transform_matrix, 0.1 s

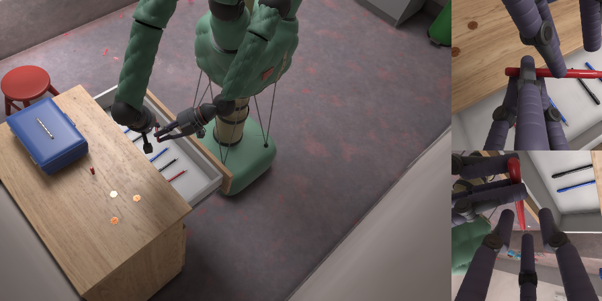R 125 -578 927, -23 45 -86, 2 -89 -46, 30. L 165 -575 901, -42 -75 -51, -89 22 41, 14. Camera 749 -964 1931, -33 43 -84, 67 73 11
right matrix: 0.972 0.020 -0.233 0.125 0.125 -0.886 0.446 -0.578 -0.198 -0.462 -0.864 0.927; gripper: 0.030
left matrix: 0.196 -0.888 -0.416 0.165 -0.620 0.216 -0.754 -0.575 0.760 0.406 -0.508 0.901; gripper: 0.014

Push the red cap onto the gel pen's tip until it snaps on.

right matrix: 0.991 0.020 -0.135 0.116 0.066 -0.936 0.346 -0.619 -0.119 -0.352 -0.928 0.922
left matrix: 0.257 -0.889 -0.380 0.184 -0.657 0.127 -0.743 -0.564 0.709 0.440 -0.551 0.896; gripper: 0.000
